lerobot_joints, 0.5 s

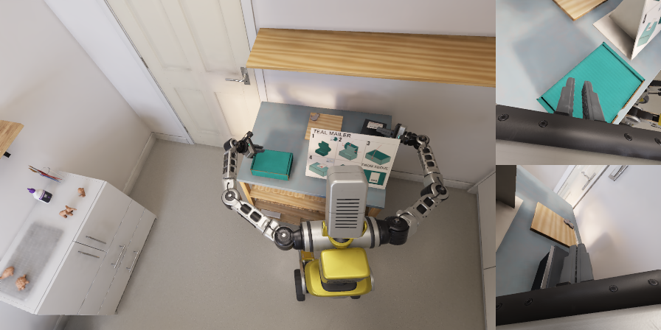R joints 61 54 -59 54 -23 57 -145, 627 -328 145, 59 79 -13, 53 -26 81, 0. L joints 92 53 -91 56 -47 75 -72, 582 310 153, 23 -67 -71, -95 -33 0, 13. Torso joints 332. Base. Camera -245 181 1506, 47 13 -87, -3 -99 -17
{"right_j1.pos": 60.6, "right_j2.pos": 54.2, "right_j3.pos": -58.9, "right_j4.pos": 53.9, "right_j5.pos": -23.4, "right_j6.pos": 57.1, "right_j7.pos": -145.2, "right_grip.pos": 0, "left_j1.pos": 92.1, "left_j2.pos": 52.9, "left_j3.pos": -90.7, "left_j4.pos": 56.5, "left_j5.pos": -46.9, "left_j6.pos": 75.3, "left_j7.pos": -72.5, "left_grip.pos": 12, "t1.pos": 331.8, "forward.pos": 0.0, "left.pos": 0.0, "turn_left.pos": 0.0}

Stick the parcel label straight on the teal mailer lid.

{"right_j1.pos": 68.3, "right_j2.pos": 58.2, "right_j3.pos": -61.2, "right_j4.pos": 46.4, "right_j5.pos": -23.0, "right_j6.pos": 67.9, "right_j7.pos": -142.1, "right_grip.pos": 1, "left_j1.pos": 92.1, "left_j2.pos": 52.9, "left_j3.pos": -90.7, "left_j4.pos": 56.5, "left_j5.pos": -46.9, "left_j6.pos": 75.3, "left_j7.pos": -72.5, "left_grip.pos": 12, "t1.pos": 331.8, "forward.pos": 0.0, "left.pos": 0.0, "turn_left.pos": 0.0}
